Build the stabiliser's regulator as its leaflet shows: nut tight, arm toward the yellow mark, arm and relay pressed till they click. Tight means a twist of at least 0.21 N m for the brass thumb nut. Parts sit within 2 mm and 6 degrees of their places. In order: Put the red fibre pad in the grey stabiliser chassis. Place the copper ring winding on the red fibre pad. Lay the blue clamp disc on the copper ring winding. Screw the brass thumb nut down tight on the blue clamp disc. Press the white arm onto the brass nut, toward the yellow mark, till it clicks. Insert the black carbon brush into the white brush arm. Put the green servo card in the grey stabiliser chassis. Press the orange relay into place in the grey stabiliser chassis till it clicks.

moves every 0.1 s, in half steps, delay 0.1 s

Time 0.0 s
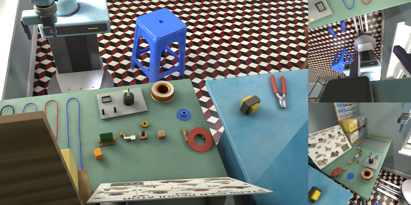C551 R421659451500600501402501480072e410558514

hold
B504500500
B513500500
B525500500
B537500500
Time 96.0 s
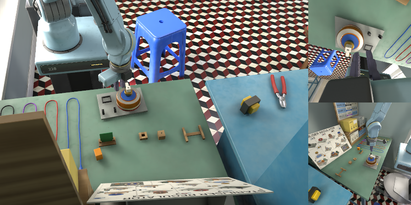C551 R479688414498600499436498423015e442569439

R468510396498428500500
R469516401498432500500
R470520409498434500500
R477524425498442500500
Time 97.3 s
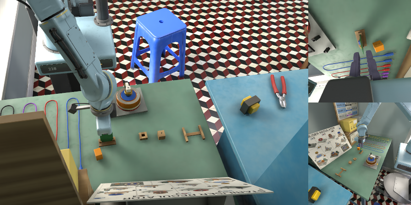C551 R469699382500600496519496402015e428584415

R504522497496496499500
R504528497
R502524498
R500520498
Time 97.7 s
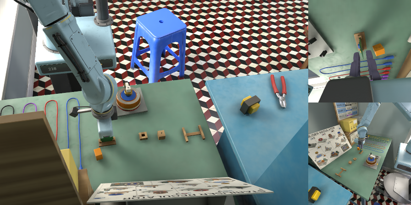C551 R470704382501600494521494402015e431587414

R500518500
R502514498
R501506494
R501500492
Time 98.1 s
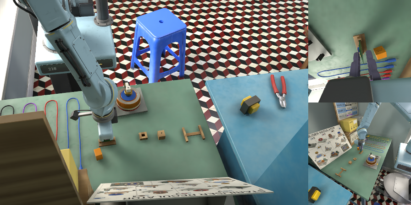C551 R470707381501600494521494402015e432589412

hold
hold
hold
R500500500500500500485
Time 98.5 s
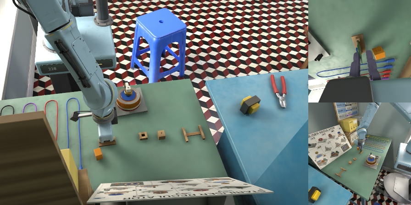C551 R470707381501600494520494402015e432589412

hold
hold
hold
hold
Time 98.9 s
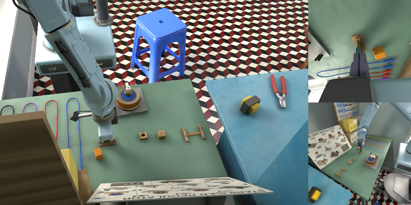C551 R470707381501600494520494402001e432589412

hold
hold
R500486500
R500464500
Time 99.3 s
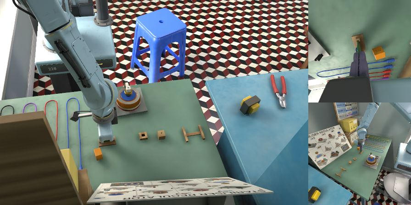C551 R470706381501600495520494402001e431589412

R498450516500498498500
R496452543503498493500
R494464570507496493500
R491480588507496493500
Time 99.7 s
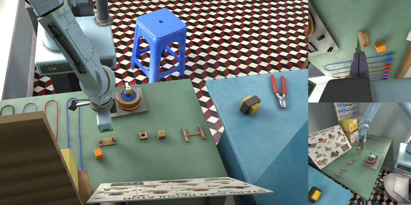C551 R469696389505600496522495403001e426580419

R494492594507496491500
R493500586507496491500
R494508568507496493500
R495514551507498495500
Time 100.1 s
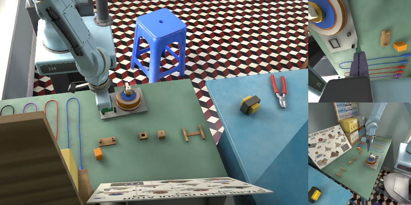C551 R468696407511599501525498403001e424575425

R498512531
R500506512
hold
hold
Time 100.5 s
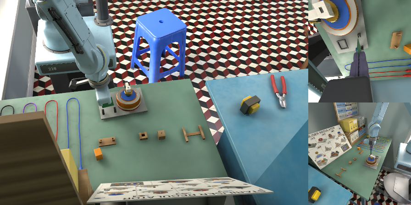C551 R467697411511599503525500403001e425575425

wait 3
R502504498
R504506497
R506506497
R504506497500498498500
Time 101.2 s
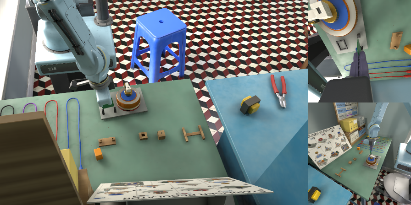C551 R468698411511599503525500403001e426576424

R502508498
R500510498
R500508500
R496504499500500502500
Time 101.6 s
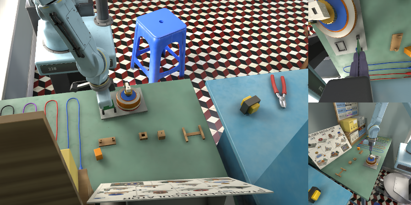C551 R468700411512599503526500403001e427577423

R498502498499500506500
R502504500498502510500
R502506500498500510500
R500506500497500507500
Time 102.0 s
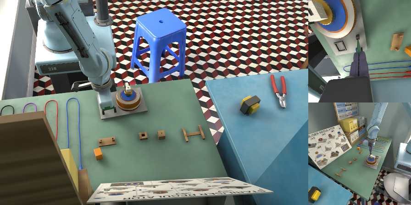C551 R468701411507600502525500403001e430577424

R500506500497500507500
R502506500
R502508500499500506500
R500508500
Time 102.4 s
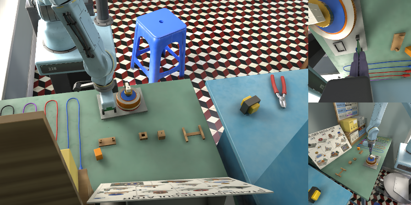C551 R469702411503600501526500403001e435577425

R502508500499500504500
R502506500
R502508500
R500510500
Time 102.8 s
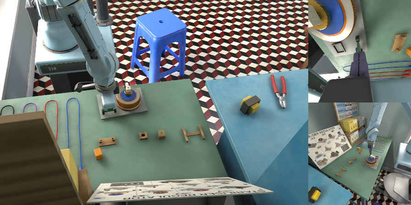C551 R469704411501600500526500403001e438578425

R500512500
R500512500
R500508500
R500500500
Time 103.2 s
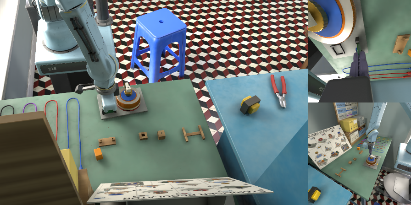C551 R469706411500600500526500403001e440579424

hold
hold
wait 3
R500500500500500500514
R500500500500500500509
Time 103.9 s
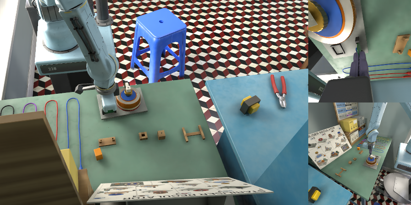C551 R469706411501600500526500403001e440579424

hold
hold
hold
R500498502
R501496504
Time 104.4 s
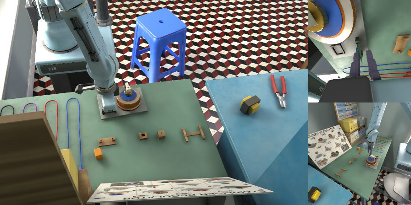C551 R469706411501600500526500403015e440579424

R499482506
R498464502500502500519
R499460490500514500500
R501470478500532500500
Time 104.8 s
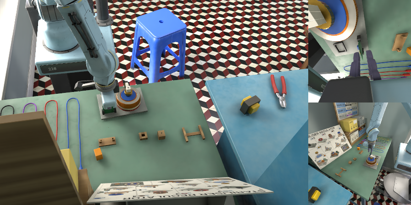C551 R469702412501600500525500403015e437576426

R499482456500550500500
R499488436500562500500
R498494419500570500500
R497498413500570500500
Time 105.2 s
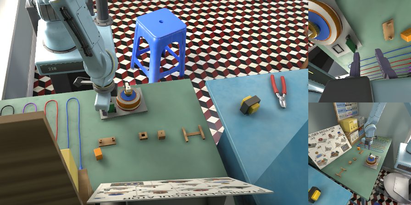C551 R469696400501600500484500401034e434576425

R497504411500570500500
R497508413500568500500
R498512421500564500500
R497516428500560500500
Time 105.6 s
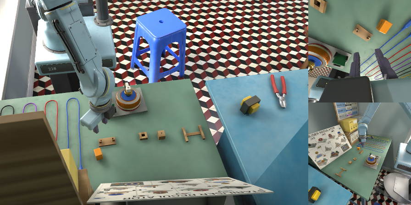C551 R469697381500600500436500423034e436583418

R499520441500550500500
R499522452498544500500
R499524468498536500500
R499524482500528500500
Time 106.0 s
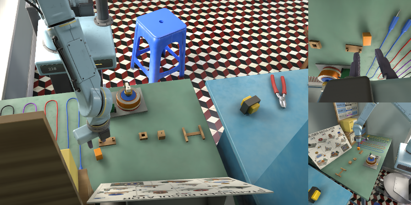C551 R468702369500600500412500452034e439590414

R501518490500518500500
hold
R500500500500502500500
hold
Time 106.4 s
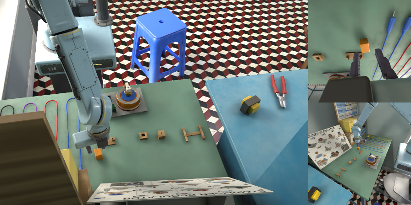C551 R468705367500600500407500462034e440592412

hold
R500510502
R500524502
R502530502
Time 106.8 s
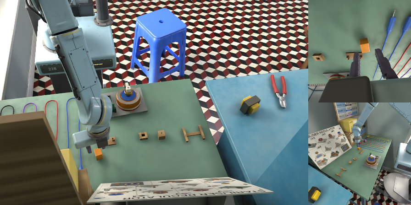C551 R468707367500600500407500463034e441593412

R502528500
R500526500
R498526500
R496518499
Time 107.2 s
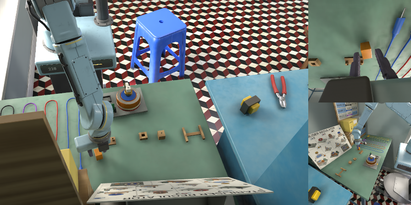C551 R469712367500600500407500463034e442596410

R491508497
R491500497
hold
hold
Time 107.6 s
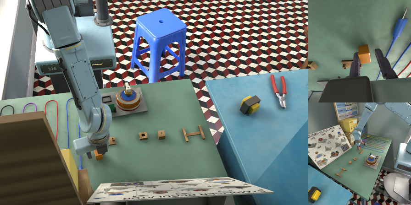C551 R467714367500600500407500463034e441598409

R500500500500502500466
hold
hold
hold
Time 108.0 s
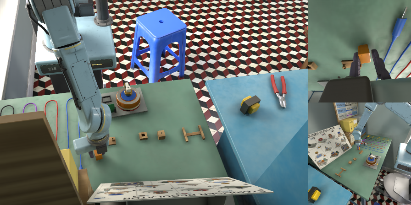C551 R467714367500600500407500463022e442598409

hold
hold
hold
R500494500
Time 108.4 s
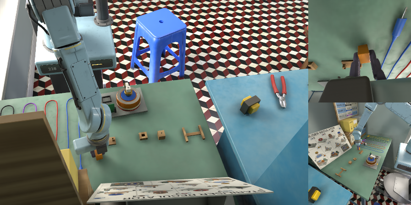C551 R467714367500600500407500463021e442598409

R500486500500498500500
R500470512500484500500
R499452533500466500500
R498442557500454500500
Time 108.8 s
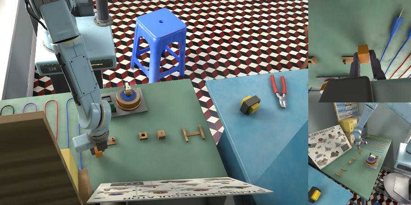C551 R467708370500600500412500452021e439592412

R497444577500446502500
R497454589500444502500
R498462597502444500500
R497468600502444500500
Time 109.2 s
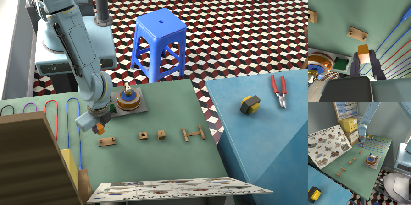C551 R466697389500600500440499420021e435579423

R497474600500444500500
R497484604500442500500
R497496604502442502500
R496512598502442502500
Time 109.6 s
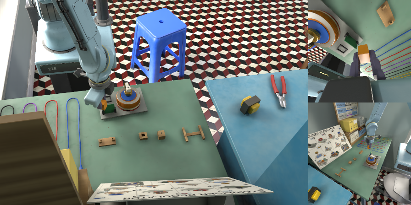C551 R465694411500600499479499402021e435570434

R497526591502442500500
R498540571500452500500
R499552551500462500500
R500552530502472500500
